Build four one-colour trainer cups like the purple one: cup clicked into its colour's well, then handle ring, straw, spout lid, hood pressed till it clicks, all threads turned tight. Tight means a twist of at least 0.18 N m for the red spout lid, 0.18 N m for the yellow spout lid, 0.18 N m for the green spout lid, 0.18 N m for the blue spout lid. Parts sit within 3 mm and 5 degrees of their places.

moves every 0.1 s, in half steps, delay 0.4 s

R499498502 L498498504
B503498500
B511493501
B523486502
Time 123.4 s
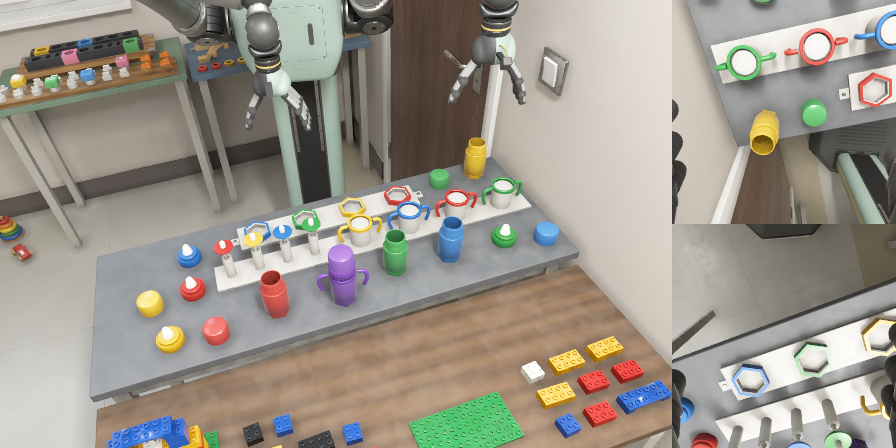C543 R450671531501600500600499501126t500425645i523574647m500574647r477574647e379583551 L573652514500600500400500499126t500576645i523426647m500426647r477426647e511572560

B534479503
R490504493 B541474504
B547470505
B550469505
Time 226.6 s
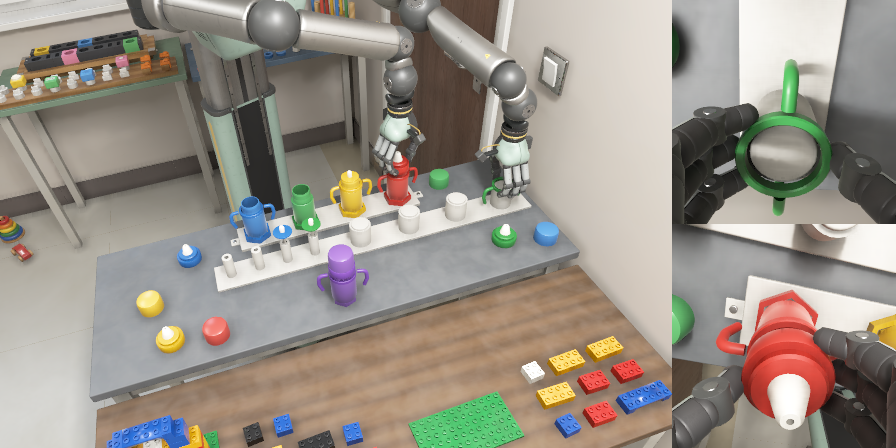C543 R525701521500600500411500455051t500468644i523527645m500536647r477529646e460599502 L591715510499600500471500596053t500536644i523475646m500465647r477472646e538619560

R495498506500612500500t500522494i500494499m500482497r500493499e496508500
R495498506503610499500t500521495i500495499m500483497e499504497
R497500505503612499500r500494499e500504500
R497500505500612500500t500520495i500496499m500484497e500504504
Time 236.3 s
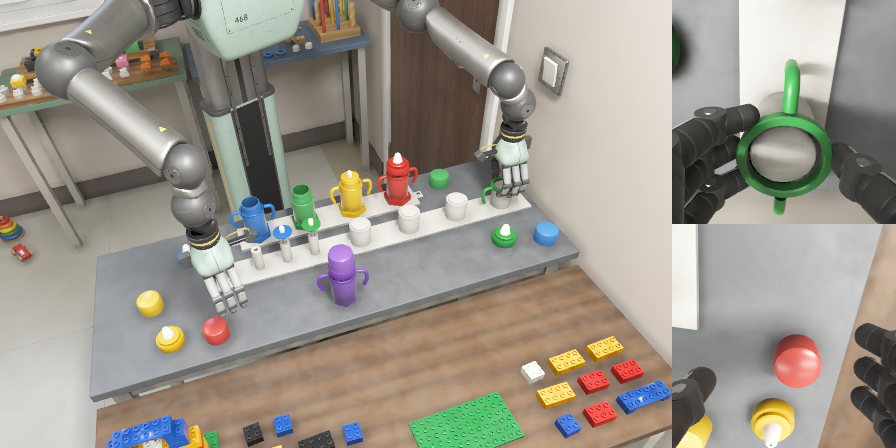C543 R423706421500600501549500413090t500446645i523553647m500554647r477553647e372597464 L591715510500600500471500596053t500537644i523476645m500466646r477473646e538619560

hold
hold
hold
hold
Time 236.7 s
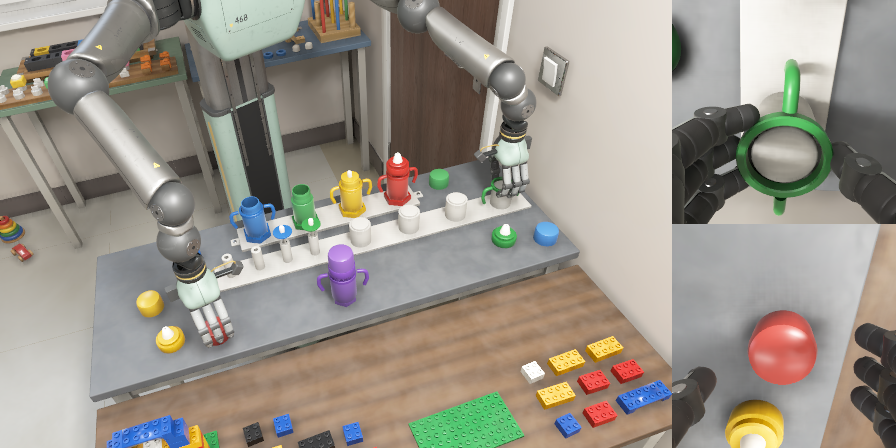C543 R417717416501600501548500412090t500446645i523553647m500554647r477553647e374605464 L591715510500600500471500596053t500537644i523476645m500466646r477473646e538619560

R501496503
R503496504
R504496504
R504496506
R502496505
hold
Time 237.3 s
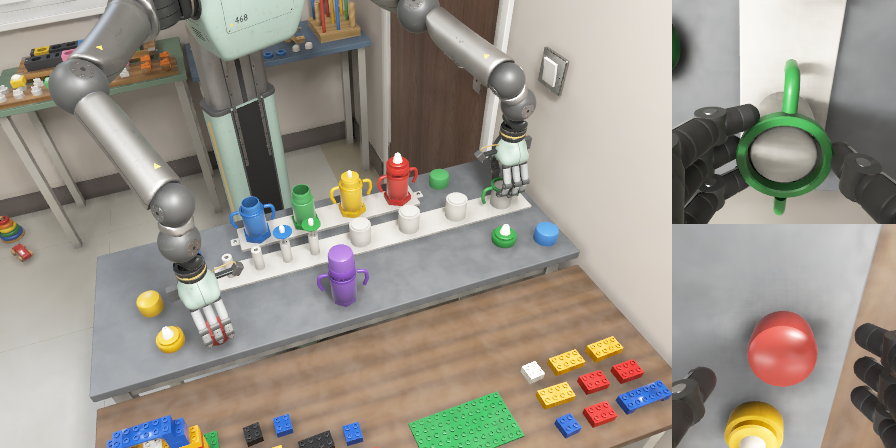C543 R417718415501600500548500412090t500446645i523553647m500554647r477553647e374605464 L591715510500600500471500596053t500537644i523476645m500466646r477473646e538619560

hold
R498512504t500503500i500498500m500498500r500498500
R496526504t500506500i500495500m500495500r500494500
R498534504t500509500i500492500m500491500r500491500
R498534504t500510500i500489500m500489500r500489500
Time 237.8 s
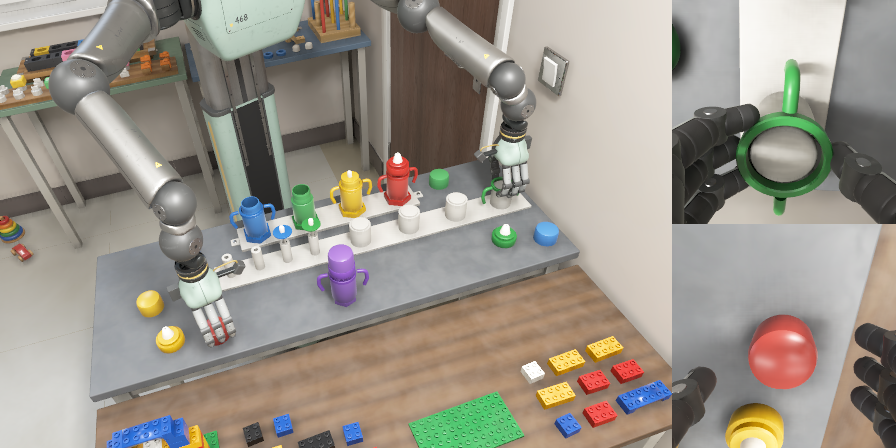C543 R418717416501600500548500412090t500446645i523553647m500554647r477553647e375605464 L591715510500600500471500596053t500537644i523476645m500466646r477473646e538619560

R498524504t500508500i500489500m500489500r500488500
R501512503t500506500i500489500m500489500r500488500
Rt500505500i500489500m500489500r500488500
Rt500506500i500488500m500488500r500488500
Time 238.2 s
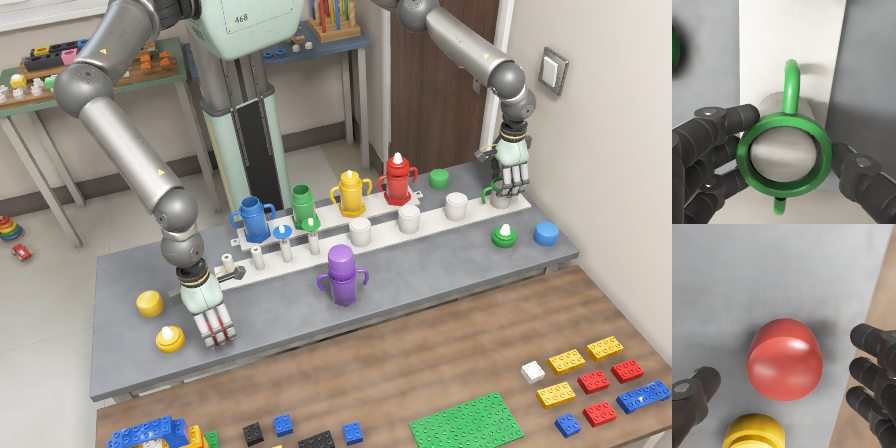C543 R417723416501600500548500412081t500450645i523549647m500549647r477548647e376608464 L591715510500600500471500596053t500537644i523476645m500466646r477473646e538619560

Rt500508500i500488500m500488500r500489500
Rt500510500i500494500m500494500r500495500
Rt500499500i500495500m500500499r500496500
Rt500509499i500496499m500493498r500496499
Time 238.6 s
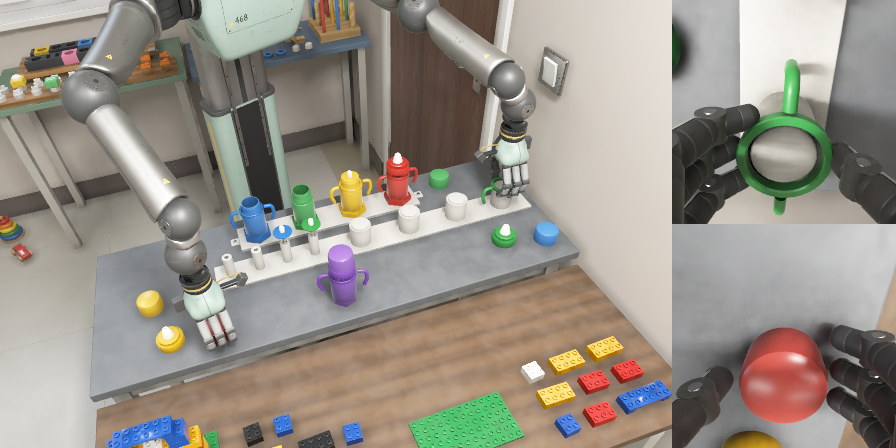C543 R417727416501600500548500412061t500458645i523536647m500536647r477534647e378611464 L591715510500600500471500596053t500537644i523476645m500466646r477473646e538619560

Rt500527492i500486496m500481495r500486496
Rt500545481i500478492m500473492r500478492
R498498504t500547477i500479491m500469489r500476490
Rt500546476i500477491m500466488r500473489
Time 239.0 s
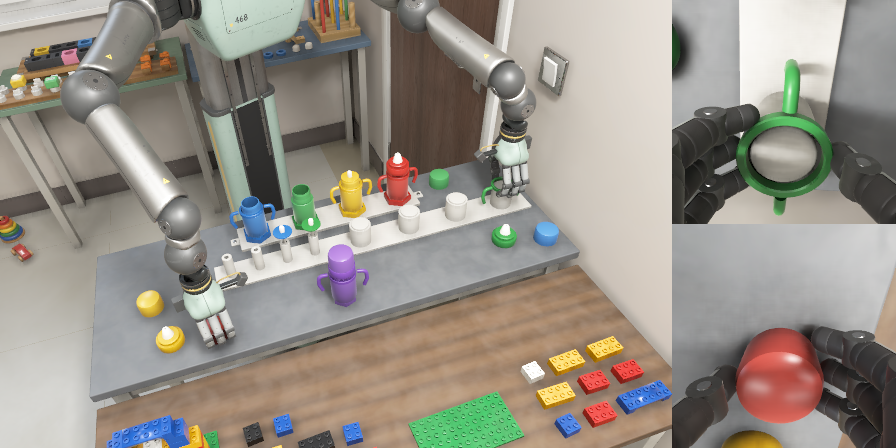C543 R417726416501600500548500412051t500462645i523526647m500531647r477525647e377611464 L591715510500600500471500596053t500537644i523476645m500466646r477473646e538619560

R498498504t500545477m500465488
Rt500543478i500477491
Rm500466488
hold
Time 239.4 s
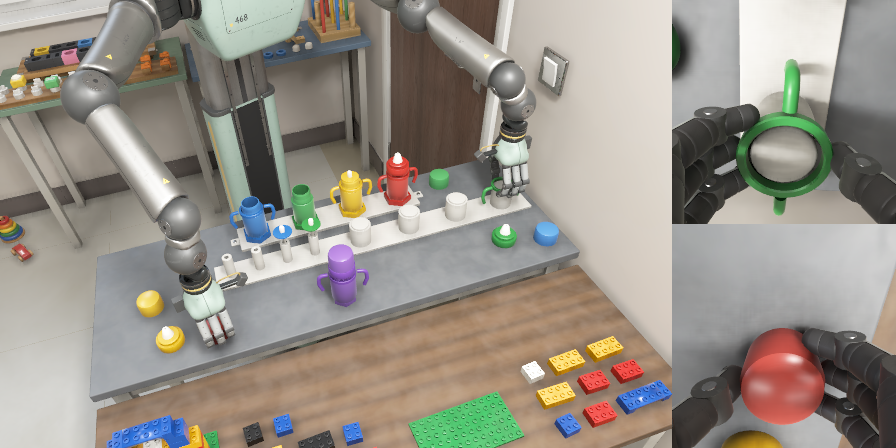C543 R417727416501600500548500412044t500468644i523520645m500530647r477522646e377611464 L591715510500600500471500596053t500537644i523476645m500466646r477473646e538619560

R500492504
R502484505e508488497
R514464516
R533436532500498500500
R555414556500494500500
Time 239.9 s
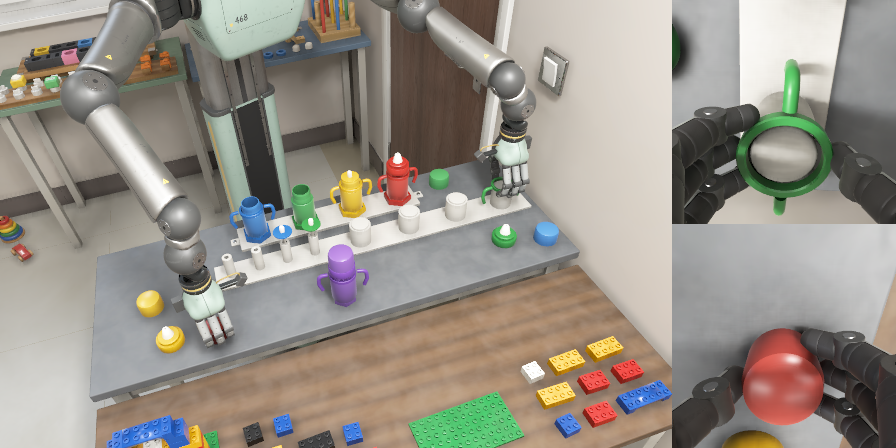C543 R417727416501600500548500412043t500468643i523519645m500529647r477521646e377611464 L591715510500600500471500596053t500537644i523476645m500466646r477473646e538619560

R577398579499490502500
R592392593499488502500e521446497
R599394597502488501500e536448496
R601402597502488501500e551456496
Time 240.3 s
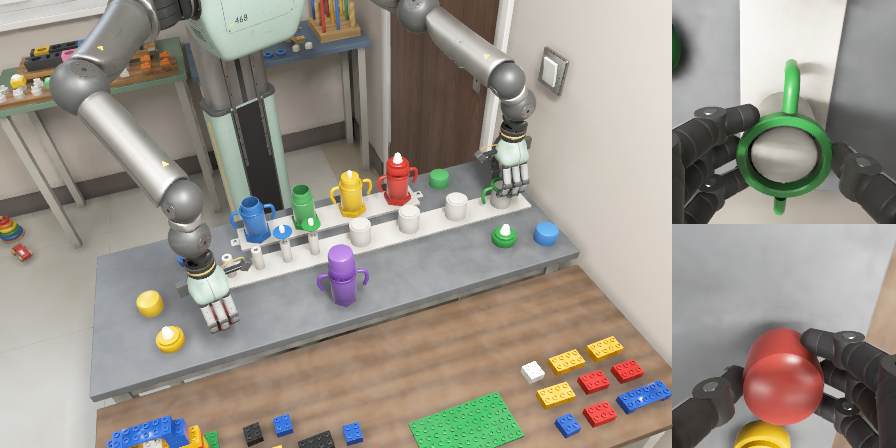C543 R422717421501600500549500413043t500468643i523519645m500529647r477521646e375605464 L591715510500600500471500596053t500537644i523476645m500466646r477473646e538619560

R600418599502488501500e568460498
R600442599502488501500e584456502 Lt500453480i500521493m500534489r500528489
R600466599502488501500e597466506
R598486598500490500500e600486510
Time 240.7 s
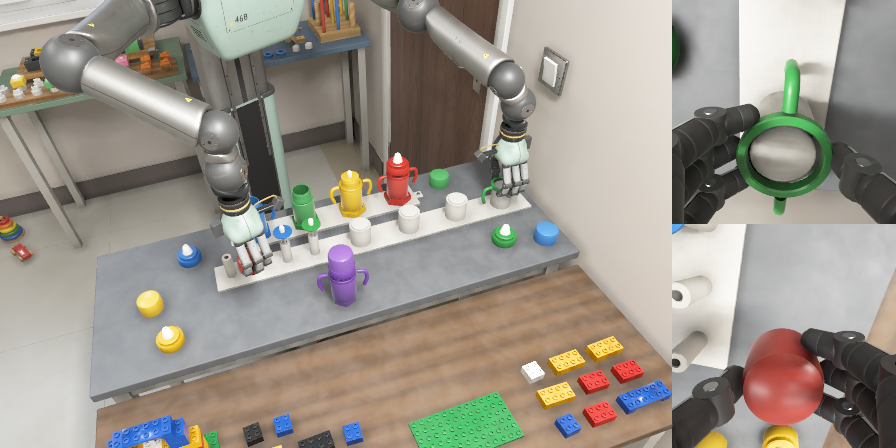C543 R442694440501600500557499418043t500468643i523519645m500529647r477521646e376594463 L591715510500600500471500596053t500537644i523476645m500466646r477473646e538619560

R598496596500490500500e600498514
R596498595500488500500e606504521
R597500597500488500500e608506529
R598500598501488498500e612506540
